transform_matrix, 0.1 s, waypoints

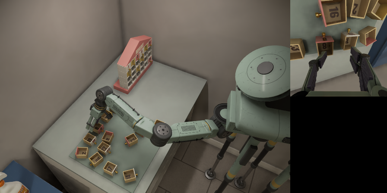R 932 128 97, 31 28 -91, 17 92 34, 64. Base. Camera 431 787 1255, 18 -62 -76, -97 -26 -1
matrix: -0.936 0.173 0.307 0.932 0.261 0.925 0.277 0.128 -0.236 0.339 -0.911 0.097; gripper: 0.064
base: 0.000 0.000 0.000

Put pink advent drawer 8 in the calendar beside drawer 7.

matrix: -0.896 0.230 0.381 0.900 0.251 0.968 0.005 0.120 -0.367 0.100 -0.925 0.094
